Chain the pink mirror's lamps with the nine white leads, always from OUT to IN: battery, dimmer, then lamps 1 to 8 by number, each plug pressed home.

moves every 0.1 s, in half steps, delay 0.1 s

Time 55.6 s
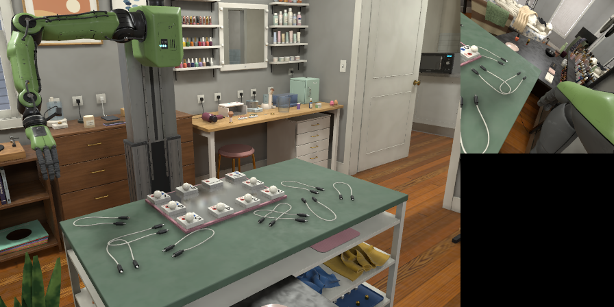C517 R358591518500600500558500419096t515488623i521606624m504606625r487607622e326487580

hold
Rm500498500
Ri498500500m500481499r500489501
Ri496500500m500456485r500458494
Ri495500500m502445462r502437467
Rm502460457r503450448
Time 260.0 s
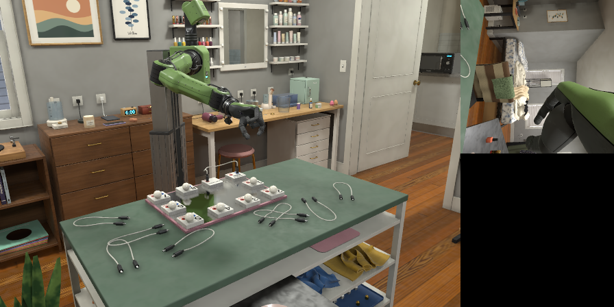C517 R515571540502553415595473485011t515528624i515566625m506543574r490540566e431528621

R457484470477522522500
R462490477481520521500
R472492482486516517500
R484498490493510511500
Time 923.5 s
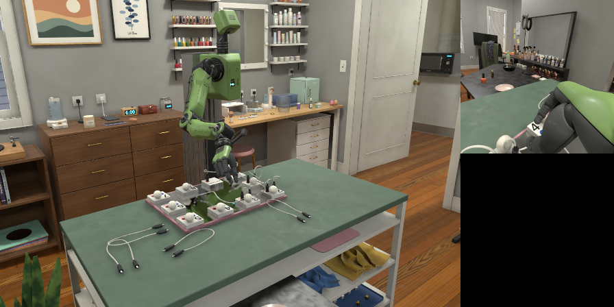C517 R498616556533584458458473413012t515528624i515566625m506543574r490540566e453588661

R491476495485476526500
R491474495483476527500
R489476496483478527500
R489476496483478527500
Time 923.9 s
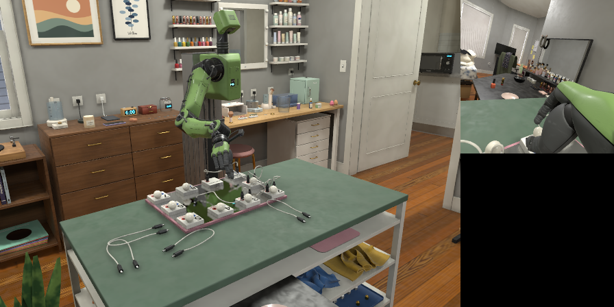C517 R496611555524585453480457412012t515528624i515566625m506543574r490540566e448586661

R489478496483480527500
R489478496485480528500
R489480499485480528500
R486482499485480528500
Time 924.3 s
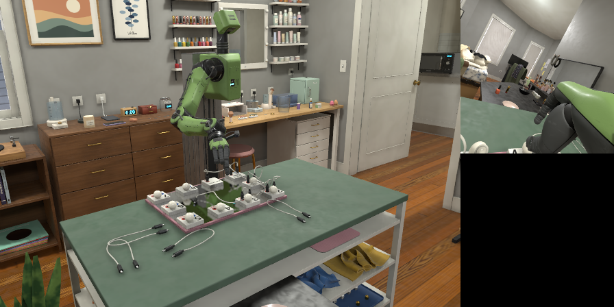C517 R493607554515583447503446416012t515528624i515566625m506543574r490540566e443584661

R486484499486482530500
R486486499484482531500
R487488500484482531500
R484492500487482531500
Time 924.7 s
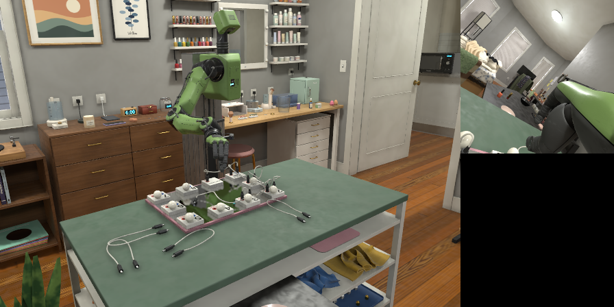C517 R490603553505579439526440424012t515528624i515566625m506543574r490540566e438582661

R482496500487484531500
R480500501487484531500
R480500501488484533500
R481500503488484533500
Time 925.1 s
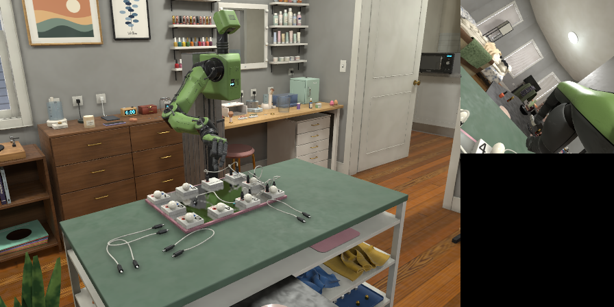C517 R485602553495573432548442434012t515528624i515566625m506543574r490540566e433580661

R478500502488484533500
R478502502488484533500
R478504502488486533500
R477504501488486533500
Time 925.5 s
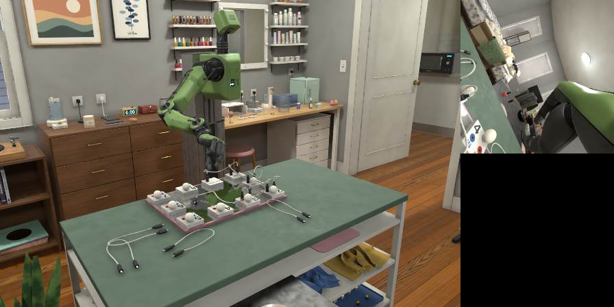C517 R481602553486565425568451445012t515528624i515566625m506543574r490540566e429577662

R477504501488486533500
R476504502488486536500
R476504502488486536500
R477504501488486533500
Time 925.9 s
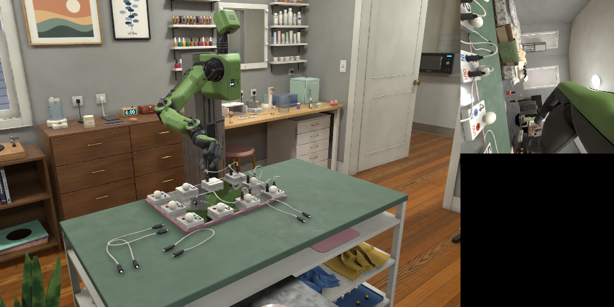C517 R476603553479554418583466456012t515528624i515566625m506543574r490540566e425574662

R476504499488486533500
R474502500490486535500
R474502500490486535500
R476502499488486533500
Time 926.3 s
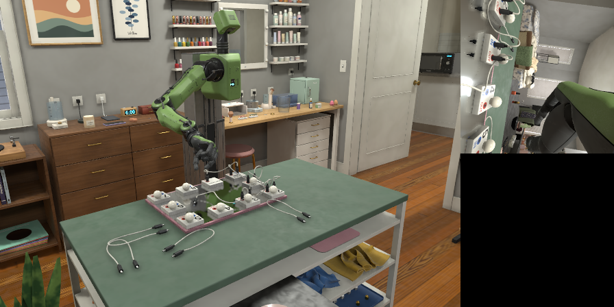C517 R471603552476542412593485467012t515528624i515566625m506543574r490540566e422571663

R479502499490486532500
R486500501494492521500
hold
hold
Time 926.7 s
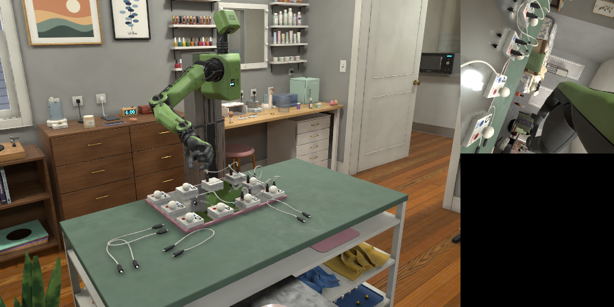C517 R467603552476532408597500475012t515528624i515566625m506543574r490540566e419567663

R500500500500500500500
hold
hold
R501498502
R501488502e500490500
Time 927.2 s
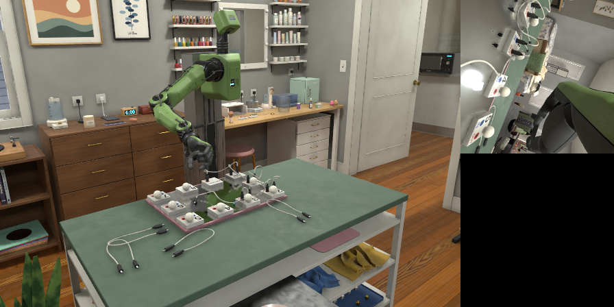C517 R467603552476532408597500475012t515528624i515566625m506543574r490540566e419567663

R500472500e500474500
R500458500e500460500
R501454502e500454500
R501456502e500458500
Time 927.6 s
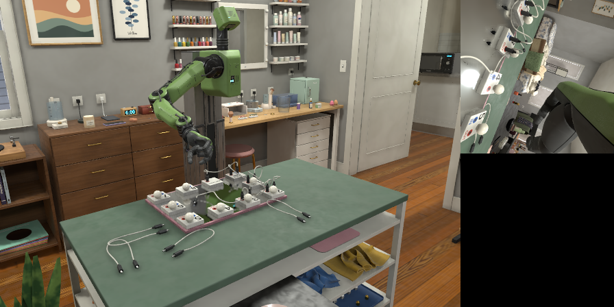C517 R467597552476532408597500475012t515528624i515566625m506543574r490540566e419562663

R500470500e501470502
R500488500
hold
hold
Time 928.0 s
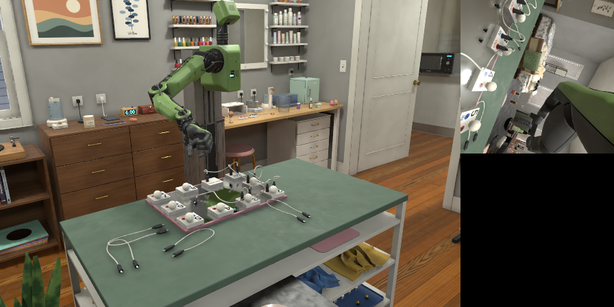C517 R467592552476532408597500475012t515528624i515566625m506543574r490540566e419556663

hold
hold
B502500501
B512500507
B525500516
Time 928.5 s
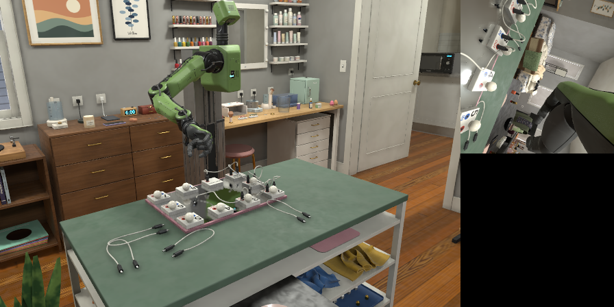C517 R467592552476532408597500475012t515528624i515566625m506543574r490540566e419556663

B533501521
B528501519
B515500507
B503500489
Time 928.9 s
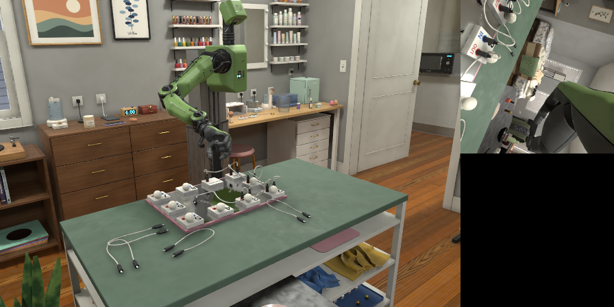C517 R488592544481532407598501480012t515528624i515566625m506543574r490540566e433556653

B499500472
R491494505 B499500463
R500502497 B500500468
hold
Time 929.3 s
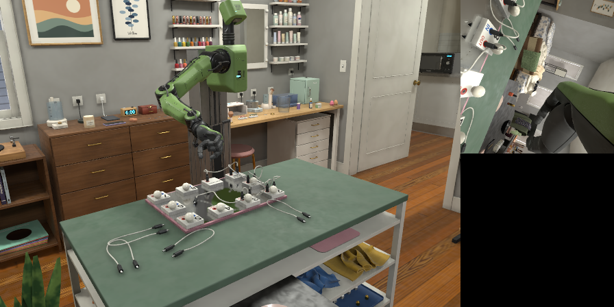C517 R473591546475532409596500474012t515528624i515566625m506543574r490540566e427556656

R506500501
hold
hold
hold
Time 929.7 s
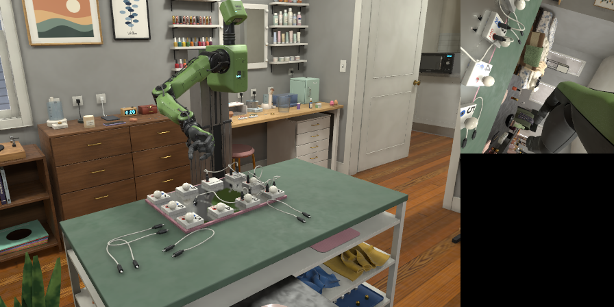C517 R468592545473532409596500471012t515528624i515566625m506543574r490540566e424556658

hold
hold
hold
R496532517509504498500
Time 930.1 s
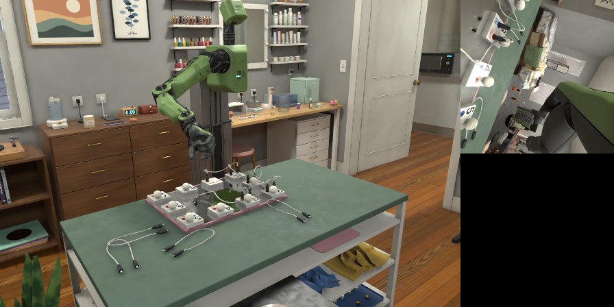C517 R469592545473532409596500471012t515528624i515566625m506543574r490540566e424556657

R491564530515508496500
R488582536518510493500
R487580534518510490500
R485582536518512490500
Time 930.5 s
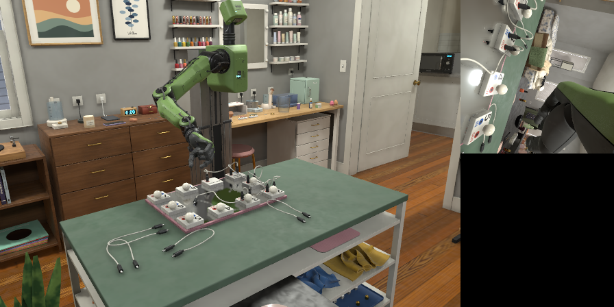C517 R467602550470540413594500467012t515528624i515566625m506543574r490540566e424560660

R487578537518512490500
R490572535515512490500
R491562530514510491500
R494546524509508492500
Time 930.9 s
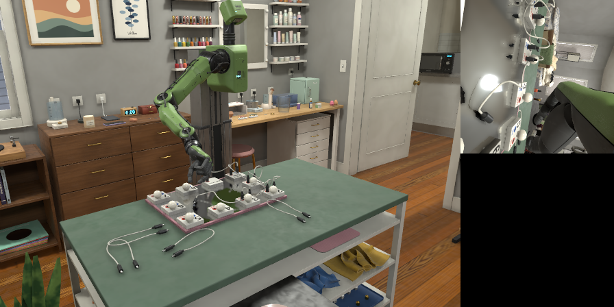C517 R465619558467552422591497459012t515528624i515566625m506543574r490540566e425567664

R496530517506506495500
R499514508
hold
R501498502500500500500
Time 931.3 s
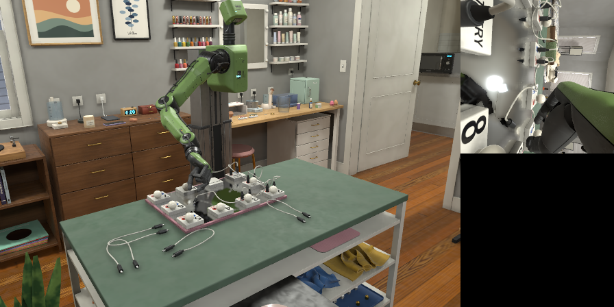C517 R464626561465558426589496455012t515528624i515566625m506543574r490540566e426570666

hold
R500504500
R498532501500498497500
R500558503501496494500
